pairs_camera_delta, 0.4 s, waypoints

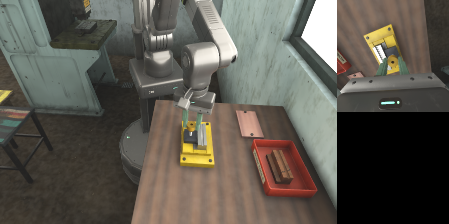R 73 39 694, 0 76 65, -94 -22 25, 29. Camera 568, 0 -76 -65

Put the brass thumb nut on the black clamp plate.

position x=+0 y=+4 z=+3 grip=-29
